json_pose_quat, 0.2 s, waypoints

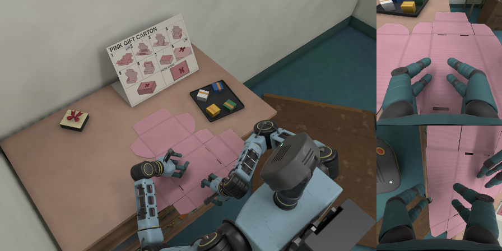R 315 22 832, 47 0 -88, 88 3 47, 52, tips 18 -34 131, 19 34 131, -19 34 131, -19 -34 131. L 491 37 831, 1 -82 -57, -100 -1 0, 30, tips 19 23 131, 19 -23 131, -19 -23 131, -19 23 131. Base. Camera -102 502 2072, 46 -39 -79, -63 -78 2
{"right": {"position": [0.315, 0.022, 0.832], "rotation": [0.174, 0.676, 0.696, 0.170], "gripper": 0.052, "thumb": [0.018, -0.034, 0.131], "index": [0.019, 0.034, 0.131], "middle": [-0.019, 0.034, 0.131], "ring": [-0.019, -0.034, 0.131]}, "left": {"position": [0.491, 0.037, 0.831], "rotation": [0.325, 0.630, -0.624, 0.329], "gripper": 0.030, "thumb": [0.019, 0.023, 0.131], "index": [0.019, -0.023, 0.131], "middle": [-0.019, -0.023, 0.131], "ring": [-0.019, 0.023, 0.131]}, "base": [0.000, 0.000, 0.000]}

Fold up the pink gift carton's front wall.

{"right": {"position": [0.318, 0.024, 0.805], "rotation": [0.205, 0.671, 0.682, 0.206]}, "left": {"position": [0.490, 0.036, 0.820], "rotation": [0.325, 0.629, -0.625, 0.329], "gripper": 0.029, "ring": [-0.019, 0.023, 0.132]}}
